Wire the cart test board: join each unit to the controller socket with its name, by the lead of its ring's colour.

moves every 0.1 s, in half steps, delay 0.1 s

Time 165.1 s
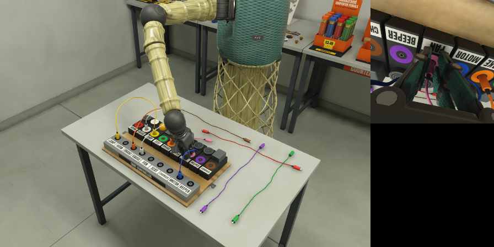C537 R501738513521594525424500565014e465614593

R501498503
hold
R502498501
hold
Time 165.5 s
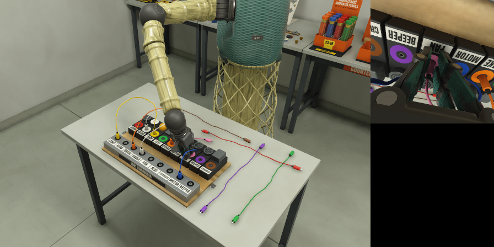C537 R501738514521595524424500565014e464613593

R502498501502500501515
hold
hold
hold
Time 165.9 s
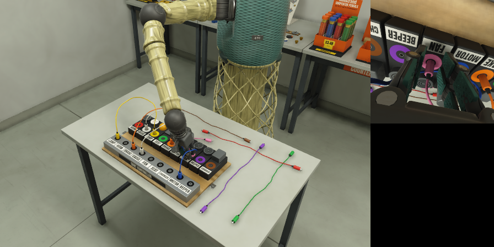C537 R501738514520595525424499565030e464613593

R500494500
R501460498499496502500
R503422499496492503500
R511394501493478505500
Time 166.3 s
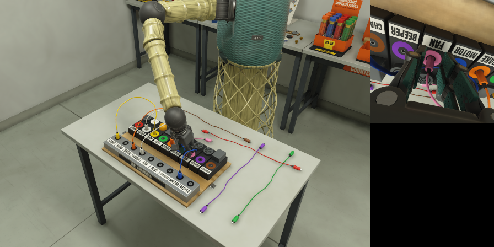C537 R500732513519595525423499563030e464610594

R515386505490464506500
R521388508488456507500
R523396516485452508512
R531404528483448507500e494420544
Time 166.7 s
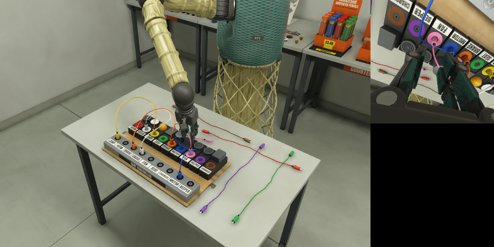C537 R504709515509598520408500540030e463594600

R536414540482446505500e489426550
R545432553481446502500e479442556
R550452565479446501500
R551476572480446499500
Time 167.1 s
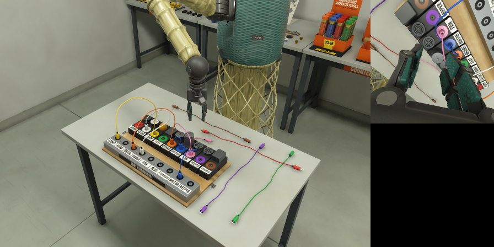C537 R512692525500600506400500500042e460579611

R551498574482446496500
R549522573483444494500
R543544566482444491500
R533562554483444489500
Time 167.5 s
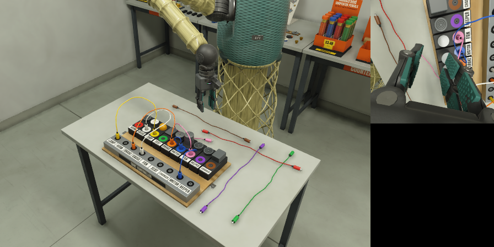C537 R523693541503600492409499460042e453576622

R526574546484444488500
R520584537486444484500
R516590530486444482500
R511596523486446482500
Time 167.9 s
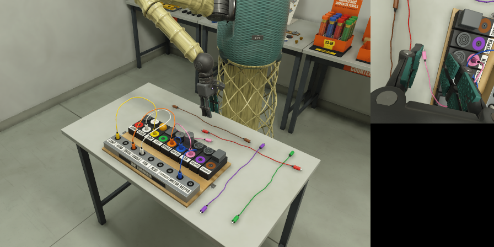C537 R528710550518597484434500425042e443587626

R506600519489450481500
R500602513493454483500
R500602509495460484500
R498590504496472489500
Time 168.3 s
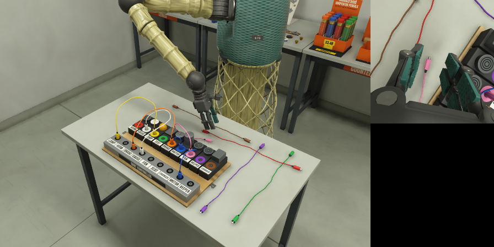C537 R530731554535593487466500406042e437605626

R497570501499484493500
R499538502
hold
R500500500
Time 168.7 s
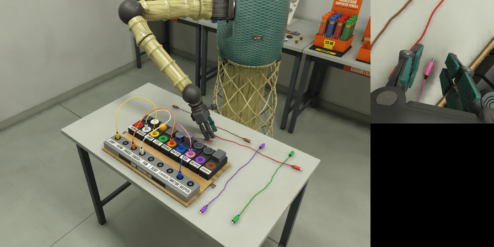C537 R529743555541591491476501403042e436617623

hold
hold
hold
R501500498
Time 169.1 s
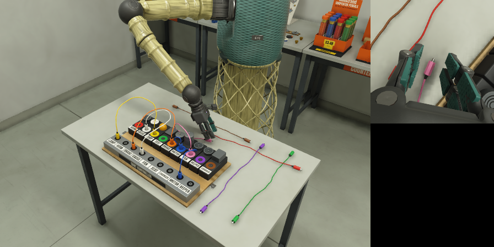C537 R529743555541591490476501403042e436617623

R501500498
hold
hold
R497486501495504487500
R493472501491510473500
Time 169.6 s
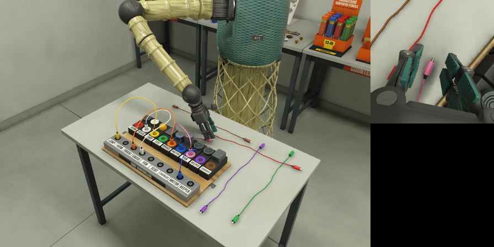C537 R529743554542590490475501403042e436617623

R485472508486516460500
R481478511485518454500
R482490509485516462500e455574596
R488500505487512471500
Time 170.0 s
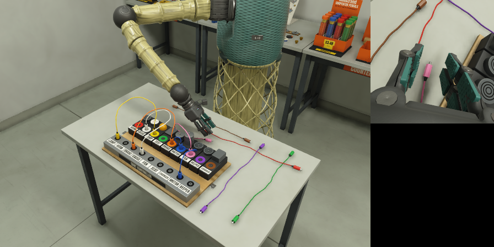C537 R526738555563574476465500406042e424630643

R496504504489508477500
R496506504490508479500
R493504505490508479500
R493504505491508482500
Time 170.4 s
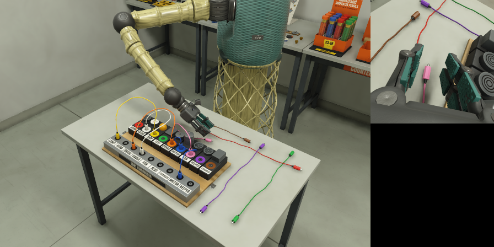C537 R524739556573560467459500409042e419641655

R494506504492506485500
R499506502493506488500
R501506503493506488500
R498504504493506488500
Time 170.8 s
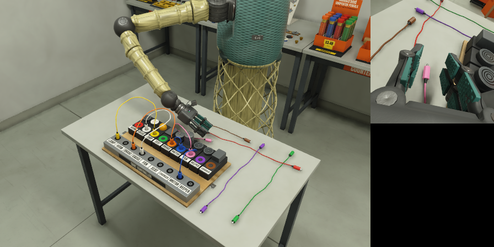C537 R523740557577550460454499411042e418649663

R496506503494506486500
R496508503495504488500
R499514502495504491500
R500514500496504494500
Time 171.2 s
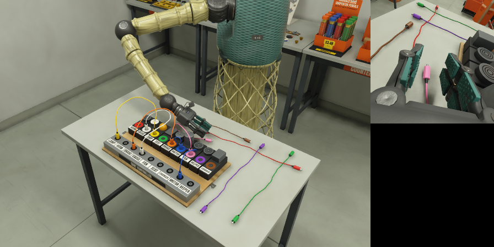C537 R522742557579541456451500413042e418656668

R501518503496502494500
R499514502496502496500
hold
hold
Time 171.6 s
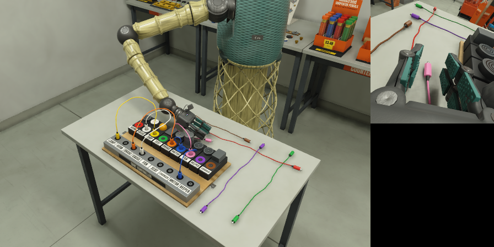C537 R522745558580537453450499414042e419664672

R503500499
hold
hold
hold
R504502502e502512505
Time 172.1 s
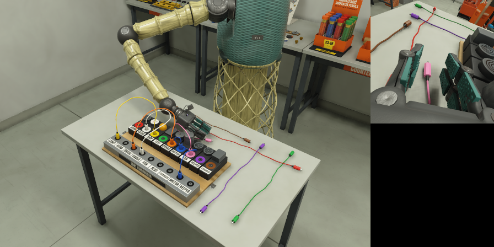C537 R522745558580537453450499414042e419665673

R506506501501502498485e504518506
R507508499e504516502
R504508497e503510499
R503512499e503510499
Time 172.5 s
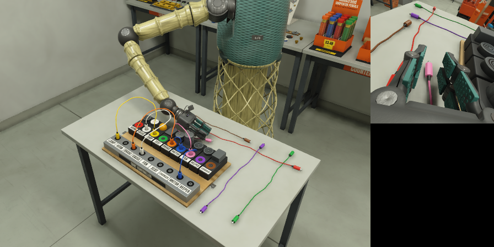C537 R523746558580537452449500414026e419668673

R503510499e504514500
R504510497
R505510498
R506508496
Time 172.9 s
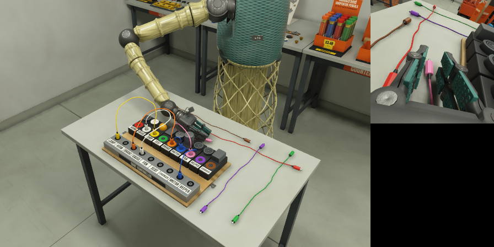C537 R523749557580537453449500414027e420670673

R507508495
R507508495
R506508496e505514498
R502500501
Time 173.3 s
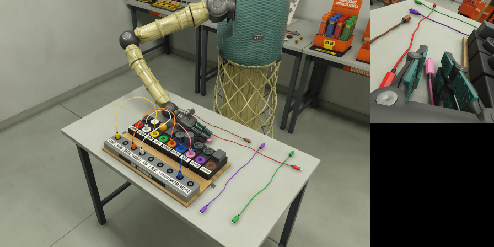C537 R524751556580537452449500414027e421672672

hold
R500500500
hold
hold
hold
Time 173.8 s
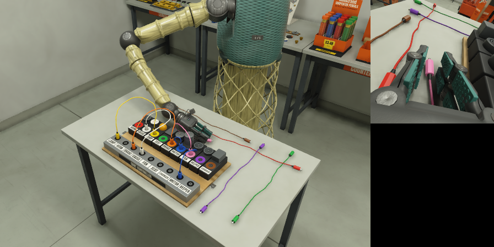C537 R524751556580537452449500414027e421673673

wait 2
R500498500502500501473
hold
R500498500500500500500
R502500501
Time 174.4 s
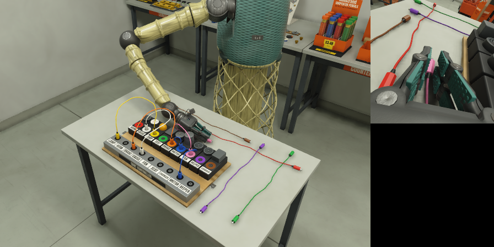C537 R524751556580537453449500414015e421672672

R502492501
R502456501e493486514
R500424500e489474522
R502442501e490476515
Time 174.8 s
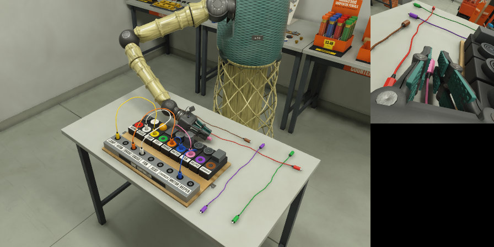C537 R524745556580537453449501414014e420671674

R503476499e497494505
R503498499
hold
hold
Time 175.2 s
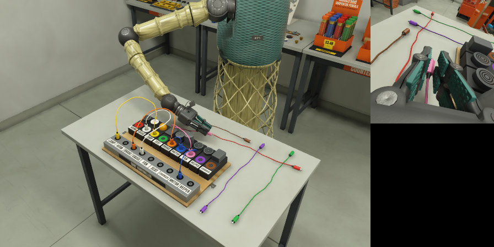C537 R524739556580537453449501414014e419668676

hold
R503470499503504504500
R503442499504508506500
R502436501505510509500
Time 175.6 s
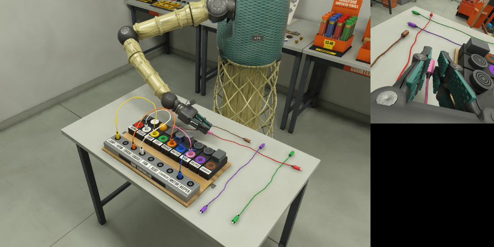C537 R524735556578539451447501415014e419667676

R502450501505508507500
R500460500505508507500
R499464497505508507500
R497464496505508507500
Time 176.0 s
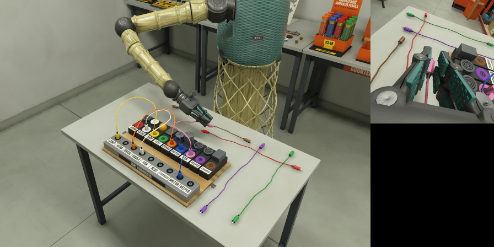C537 R524725556573545448441500419014e416655676

R498462499505508507500
R500462500505510507500
R497460496505510507500
R493456492507512508500
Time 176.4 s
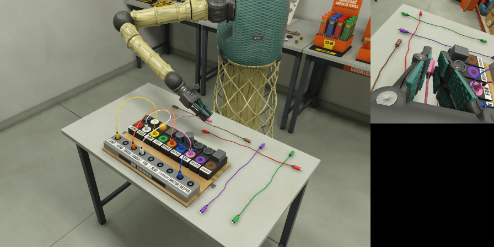C537 R524717556566550445436500423014e415646676

R491454491509514509500
R489456490511516510500
R487452487513518511500
R472436475517526515500e501492494
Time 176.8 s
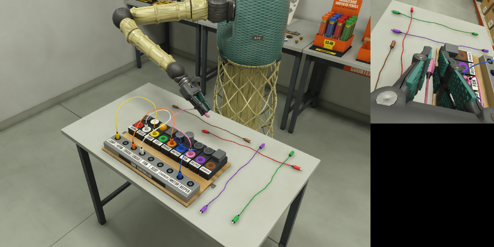C537 R521707554557558442428501430014e415642677

R458424464524534519500
R445430453530540521500
R440442446532542520500
R435458441534542517500
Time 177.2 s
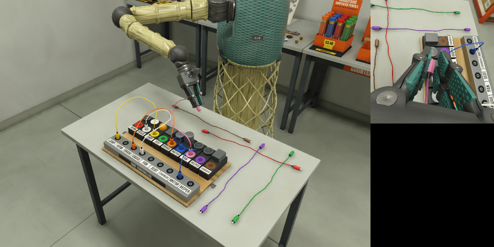C537 R511692545533575443413501451014e415639672

R430472439538542514500
R428484438539542512500
R427490435538542510500
R427496435539542506500e530490412
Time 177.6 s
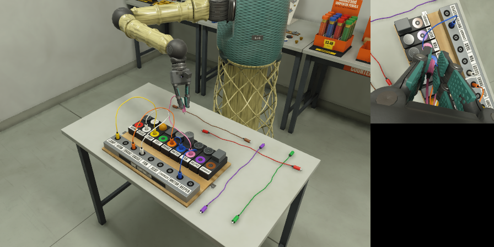C537 R495687532509591459402501481014e419636656

R425500436538540503500e534496414
R424504438538538501500e534498417
R422508437537538498500
R420514436534538494500
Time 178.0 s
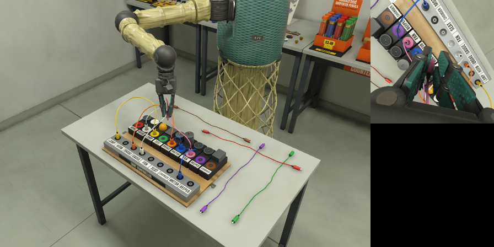C537 R478687518500599485401502511014e426634638

R419522438533536492500
R419536442532536489500
R423550444530534488500
R433572451529532487500
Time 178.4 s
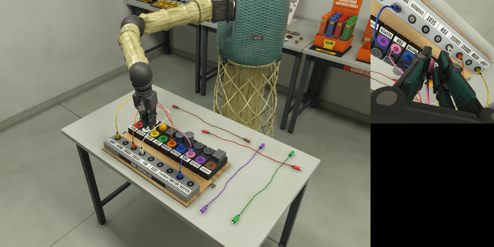C537 R460692505507599510408502539014e436634620

R445592462526532488500
R468610480522530486500e562562433
R487618494518526486500e553570451
R505618509512518490500e532566476
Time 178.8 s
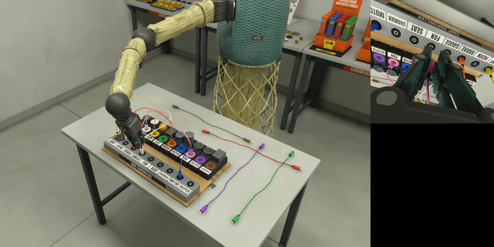C537 R450712498521594526420502559014e451643603

R518604522507510495500
R532568536
R533532541
R523508527
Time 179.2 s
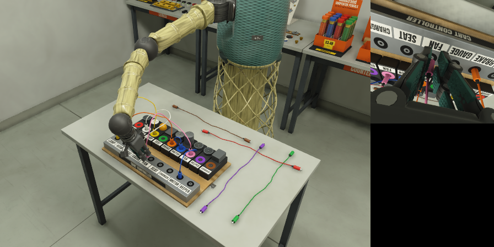C537 R454731503526592529424501565014e453654603

R509500509499500497500
hold
hold
hold
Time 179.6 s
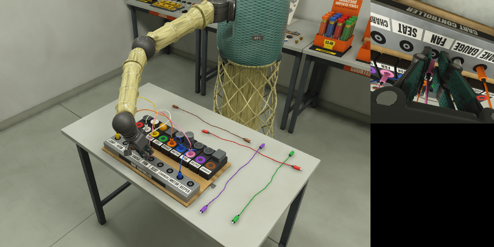C537 R456732505526592529424502565014e449655607

hold
R502506501498500499500
R502514501497500496500
R501514503
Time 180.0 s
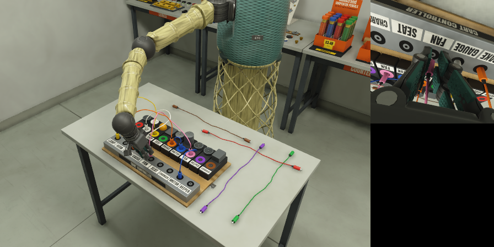C537 R456733506527592528424503565014e449655607

R499510502
R500508500
R503506499
R503506499
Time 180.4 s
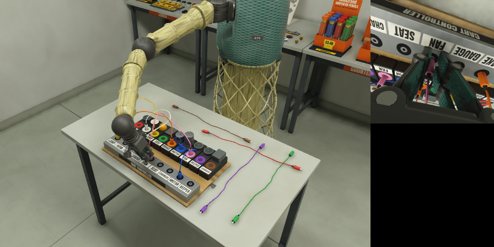C537 R455735506528592527424504565014e449656607

R503508499
R503510499
R502510501
hold
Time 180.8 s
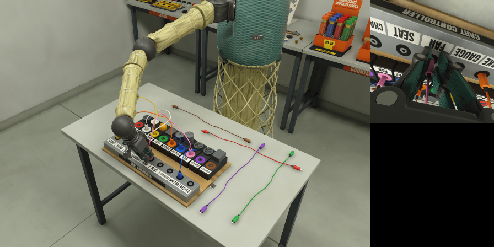C537 R455736506528592528424504565014e450657606

hold
R503518499501500503500
R503524499502500505500
R503526499
R502528501
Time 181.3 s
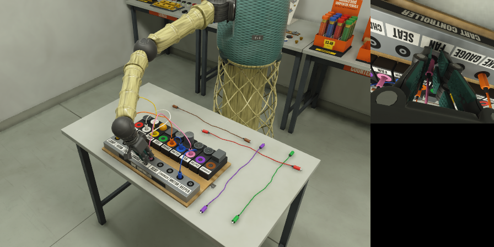C537 R455737506528592529424503565014e452657605

R502528501
hold
R502510501
R501500503
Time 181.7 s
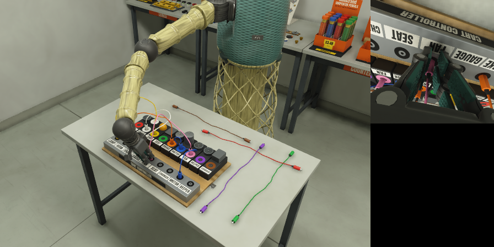C537 R456738505527592529424502565014e452658604

R501498503
hold
hold
R502498501500500500516
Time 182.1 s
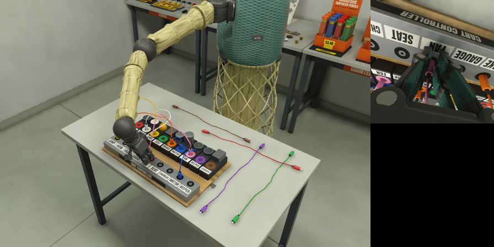C537 R456738506527592529424502565014e451657606

hold
hold
hold
R503480499
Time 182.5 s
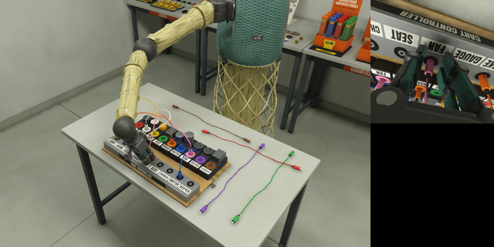C537 R455738506527592529424502565030e451657606

R503444499
R500408500
R501386503501500503500
R502382501e486454506
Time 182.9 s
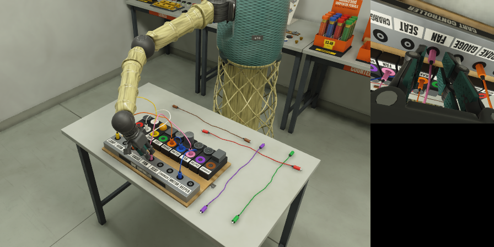C537 R455727505527592528424502565030e448652607

R502386501502500501500e490460502
R502402501
R502422501502500501500
R502448501
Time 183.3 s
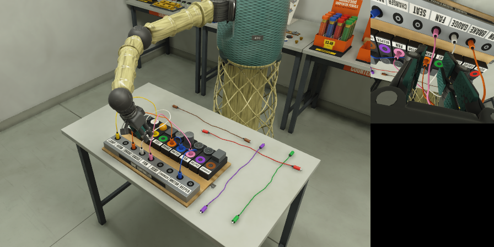C537 R456703506525592529424501565030e445642609

hold
R503496499
hold
hold
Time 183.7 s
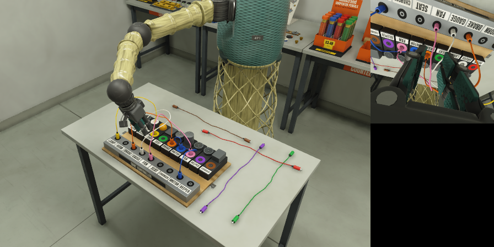C537 R456696506525592529424500565030e445639609

B502500505
B508500519
R506500496 B515500538
R509504491 B519501551
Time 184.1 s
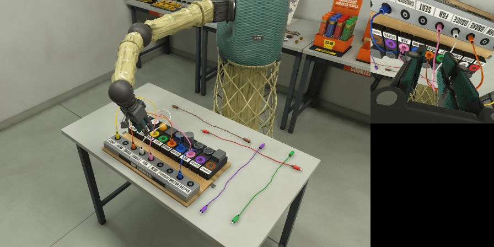C537 R459696502525592529423501563030e447639604

R511504492502498501500 B519501553
B516501543
B510500525
R497492510
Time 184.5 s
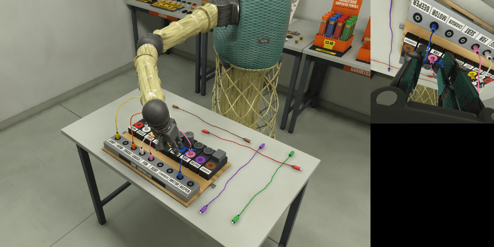C537 R491697475520592534414500551030e464639576

R487498509
hold
hold
hold
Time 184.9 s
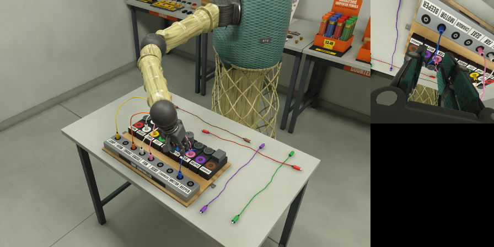C537 R493696474520592534413500550030e465639573

hold
hold
hold
hold
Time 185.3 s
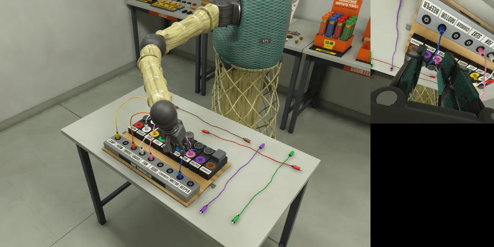C537 R494696474519592534413500550030e465639573

R496502498
hold
R509498500499500506500
R515502496498502513500
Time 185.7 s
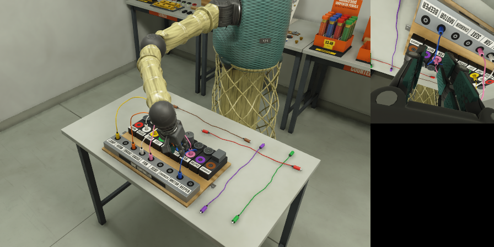C537 R493697473520592534413500550030e465639573

R521506493497504519500
R521510488496506527500e515480487
R524512483492506534500e519472485
R528512480487508540500e522472482
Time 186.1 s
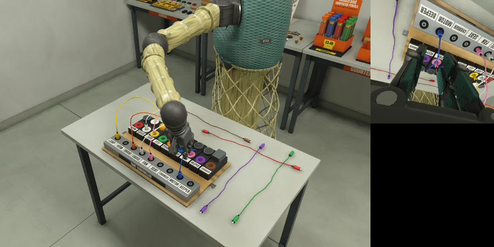C537 R496698472508595531416489553030e468637571

R533510478481508547500
R533508474476508548500e530462479
R532504471471506550500e536450477
R530498470465506549500e535450479
